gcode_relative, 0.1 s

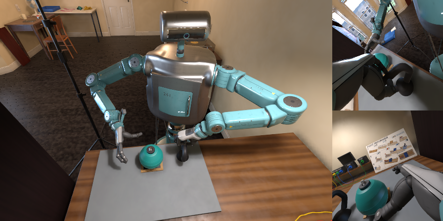R 443 -112 918, 1 91 -41, 100 -1 0, 96, tips 15 -36 106, 21 130 107, 4 130 108. L 368 115 932, 0 0 -100, -21 98 0, 8, tips 18 -30 107, 18 -63 108, 7 -44 69. Base. Camera 820 150 1566, -71 -21 -67, -29 96 1

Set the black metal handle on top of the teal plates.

T2 G91 G1 X-0.1 Y-0.2 Z3.2 A0.0 B0.0 C0.0 S0.0
T2 M100 (middle) 0.0 0.0 -1.2
